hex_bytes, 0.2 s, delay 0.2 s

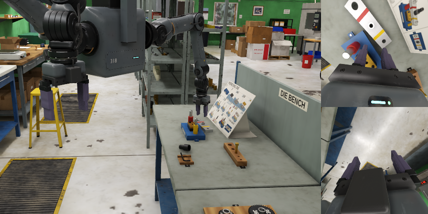R -233 250 773, 0 100 0, -61 0 -79, 94. L 276 615 1890, 9 99 13, 81 0 -59, 41. Base. Camera 730, 1 29 96, 100 -3 0

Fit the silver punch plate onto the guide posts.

80080080080080080000090579D8F77CA87288A914800800800
